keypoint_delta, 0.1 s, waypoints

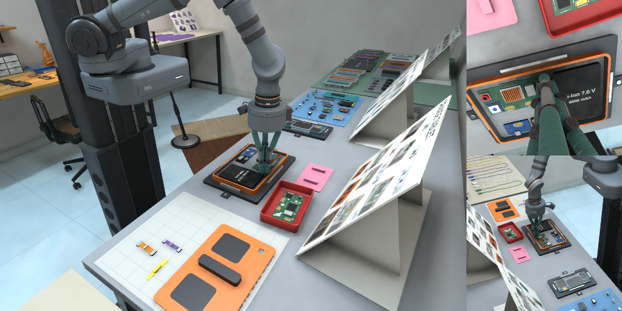R 82 455 672, 0 100 -1, -7 -1 -100, 3. Base. Camera 488, -1 52 85, 100 2 0

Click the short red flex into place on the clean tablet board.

R499508499501500498501500507 B500499500
